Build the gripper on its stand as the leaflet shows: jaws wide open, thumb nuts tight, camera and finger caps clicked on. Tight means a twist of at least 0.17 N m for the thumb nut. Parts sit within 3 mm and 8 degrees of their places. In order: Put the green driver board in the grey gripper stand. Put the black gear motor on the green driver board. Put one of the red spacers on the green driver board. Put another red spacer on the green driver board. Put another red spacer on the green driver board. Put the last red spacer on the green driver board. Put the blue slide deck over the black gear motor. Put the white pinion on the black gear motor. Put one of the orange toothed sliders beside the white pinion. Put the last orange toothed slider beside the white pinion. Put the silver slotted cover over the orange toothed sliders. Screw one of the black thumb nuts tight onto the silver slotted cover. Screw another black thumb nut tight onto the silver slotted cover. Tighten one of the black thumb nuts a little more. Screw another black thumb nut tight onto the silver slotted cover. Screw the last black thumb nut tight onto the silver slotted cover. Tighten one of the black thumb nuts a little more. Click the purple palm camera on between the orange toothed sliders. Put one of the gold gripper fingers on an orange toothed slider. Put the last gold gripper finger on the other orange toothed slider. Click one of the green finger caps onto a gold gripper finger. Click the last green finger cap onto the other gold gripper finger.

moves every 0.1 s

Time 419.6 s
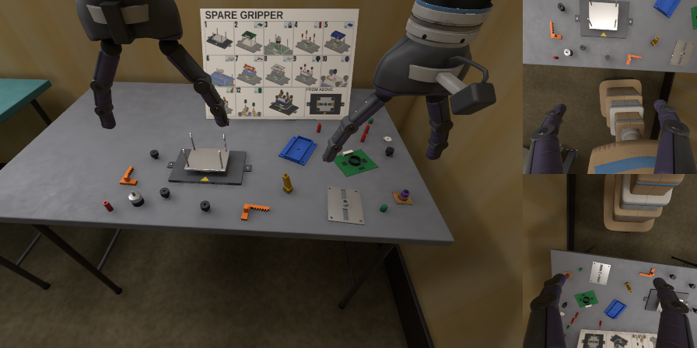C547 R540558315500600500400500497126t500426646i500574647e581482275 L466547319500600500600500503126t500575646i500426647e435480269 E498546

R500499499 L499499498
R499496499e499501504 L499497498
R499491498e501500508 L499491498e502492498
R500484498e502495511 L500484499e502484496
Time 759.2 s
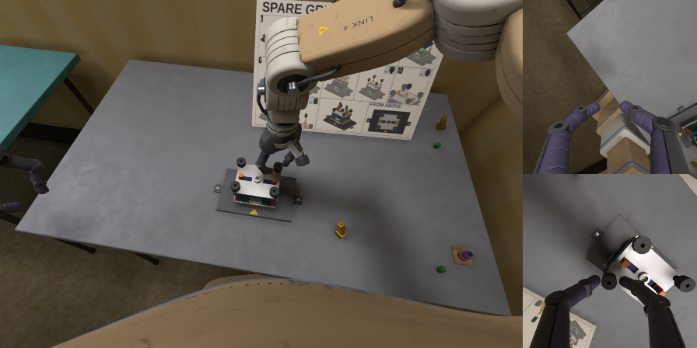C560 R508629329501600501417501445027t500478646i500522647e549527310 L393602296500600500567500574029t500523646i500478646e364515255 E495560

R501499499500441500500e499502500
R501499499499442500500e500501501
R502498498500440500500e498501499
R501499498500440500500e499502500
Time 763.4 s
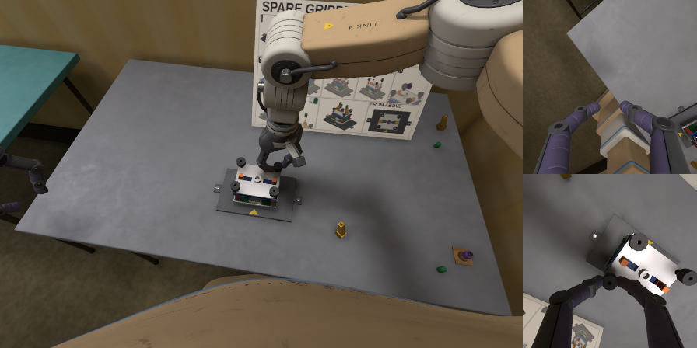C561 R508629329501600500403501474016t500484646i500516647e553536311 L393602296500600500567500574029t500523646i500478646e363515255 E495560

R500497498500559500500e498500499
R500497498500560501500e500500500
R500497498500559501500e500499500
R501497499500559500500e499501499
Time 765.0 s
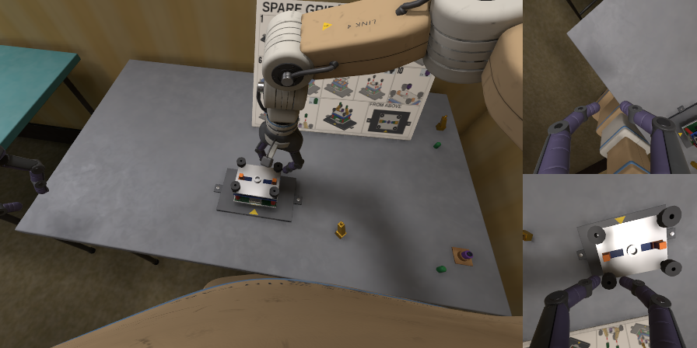C560 R508629329500600500405500532027t500478646i500522647e552533311 L393602296500600500567500574029t500523646i500478646e364515255 E495560

R502499499500438500500
R501498499500438500500
R501498499500438500500
R501499499500438500500e495497498
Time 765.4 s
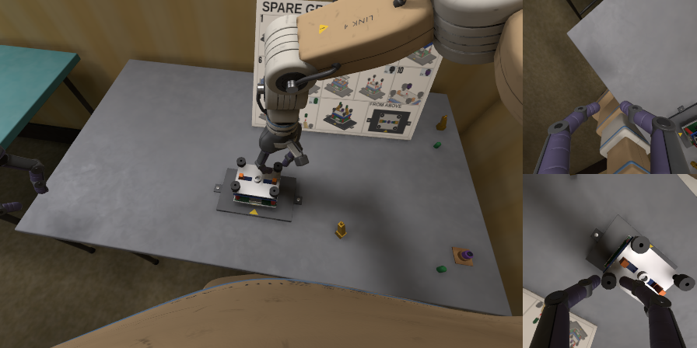C560 R508629329501600500416501446027t500478646i500522647e549527310 L393602296500600500567500574029t500523646i500478646e364515255 E495560

R501499499500439500500e499500500
R502499499499439500500e499501500
R502498499500440500500e500500500
R501498499500438500500e499501500
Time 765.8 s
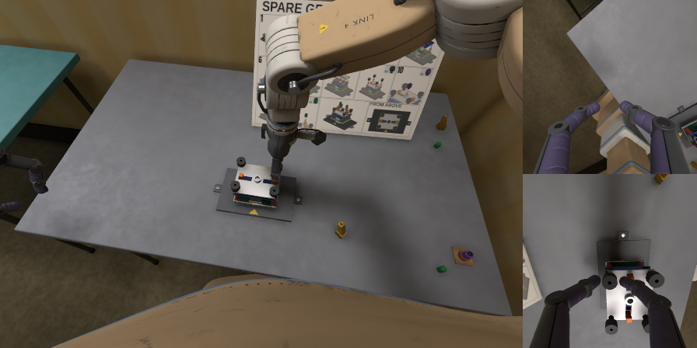C561 R508628329501600500487500401027t500478646i500522647e549526310 L393601296500600500567500574029t500523646i500478646e364515255 E495560

R501498499500439500500e499501500
R501499499500438500500e499500500
R501500498500439500500e499500500
R501498499500439500500e499502500
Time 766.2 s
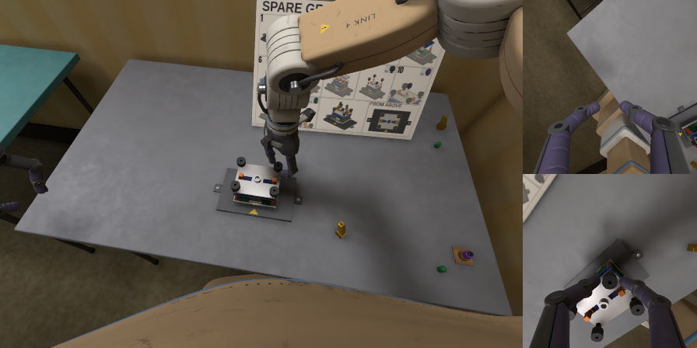C561 R508628329500600500568500426027t500478646i500522647e549526310 L393601296500600500567500574029t500523646i500478646e364515255 E495560

R501498499500437500500e499504500
R501499499500438500500
R501499499500439500500e499499500
R501499499500439501500e500503500
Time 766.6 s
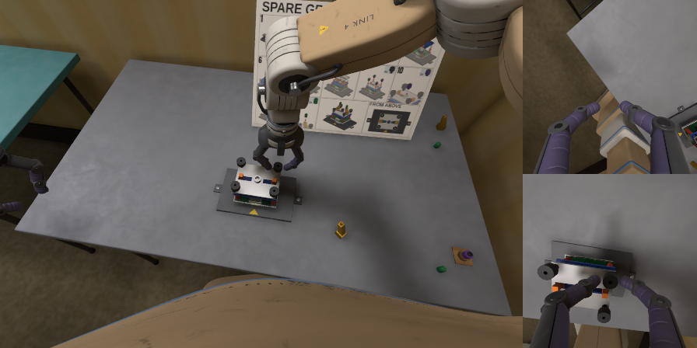C560 R508628329500600500600500506027t500478646i500522647e549526309 L393602296500600500567500574029t500523646i500478646e364515255 E495560

R502499499500438500500e501503501
R501498499500439500500
R501499499500438500500t500505500i500495500
R501499499500439500500
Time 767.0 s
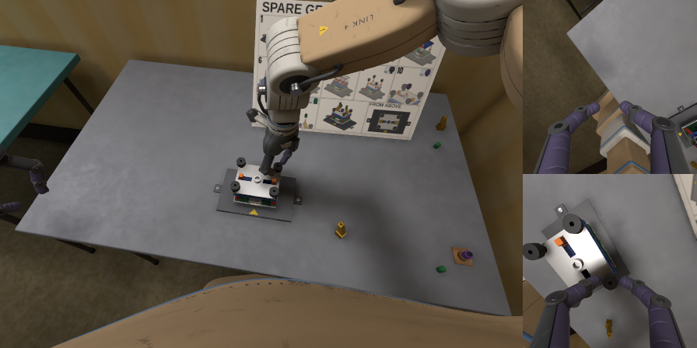C561 R508629329500600500559500581025t500479646i500521647e548524309 L393602296500600500567500574029t500523646i500478646e364515255 E495560

R501499498500442500500t500505500i500495500
R501498499500462500500t500505500i500495500
Rt500504499i500493498
Rt500510495i500484493
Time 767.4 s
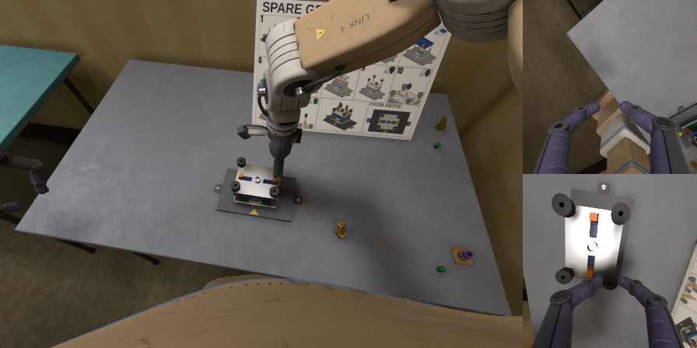C560 R508629329500600500507500600019t500483647i500518647e545521308 L393602296500600500567500574029t500523646i500478646e364515255 E495560

Rt500516492i500475488
Rt500517492i500475488
hold
R501498499500504501500t500517493
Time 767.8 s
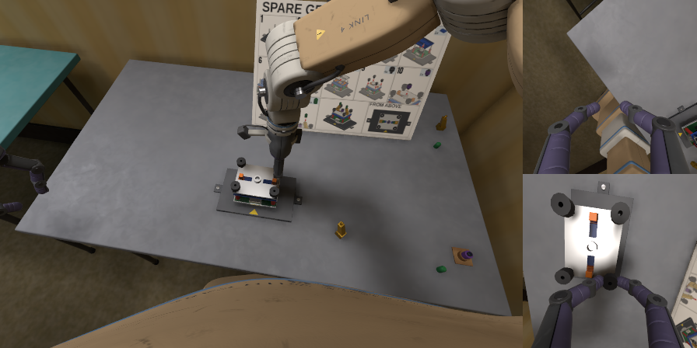C561 R508629329500600500508500600016t500484646i500516646e545521308 L393602296500600500567500574029t500523646i500478646e364515255 E495560

R501498499500524501500i500475489
R501498499500547500500
R501498499500559500500
R501498499500561500500
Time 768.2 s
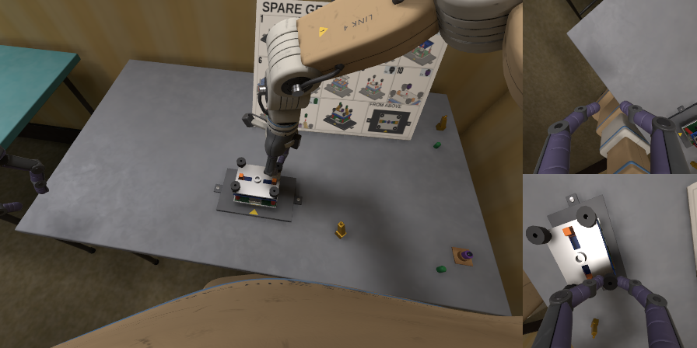C561 R508629329500600500559500581016t500484646i500516646e548525309 L393602296500600500567500574029t500523646i500478646e364515255 E495560

R501498499500561500500
R501498499500562500500
R501498498500561500500
R501498498500561500500
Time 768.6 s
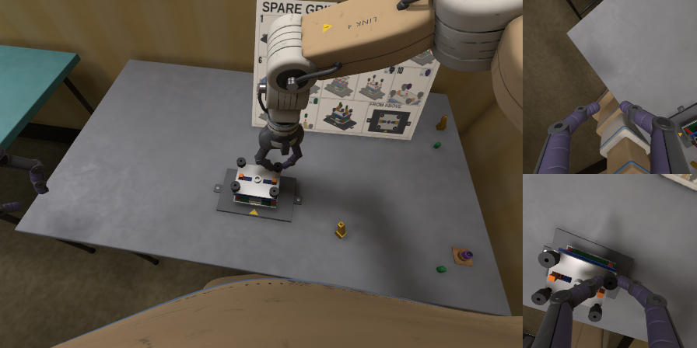C561 R508629329500600500600500507016t500484646i500517646e552530310 L393602296500600500567500574029t500523646i500478646e364515255 E495560

R501498498500561500500
R501498498500562500500
R501498498500561500500e501510500
R500498498500560500500e497505500
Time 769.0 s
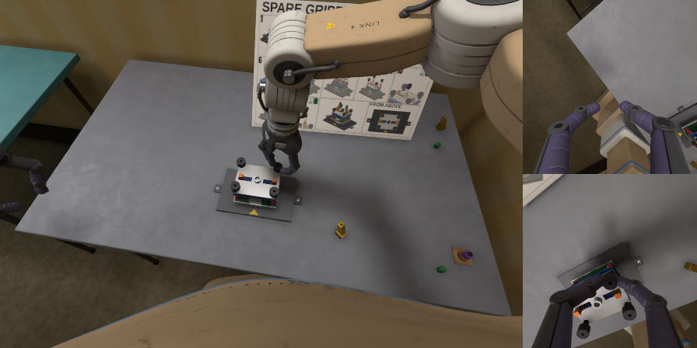C561 R508629329500600500569500428016t500484646i500516646e553536311 L393602296500600500567500574029t500523646i500478646e363515255 E495560

R500498498500562500500e496502500
R500498498500562500500e495499500
R500498498500561500500e497500499
R500498498500561500500e497500499
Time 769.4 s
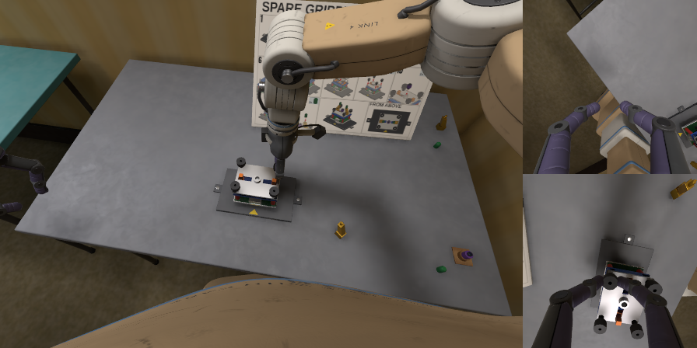C561 R508629329500600500488500401016t500484646i500516646e553536311 L393602296500600500567500574029t500523646i500478646e363515255 E495560

R500498498500561500500e497500499
R500498499500560500500e496498499
R500498499500562500500
R500498499501561500500e497502500
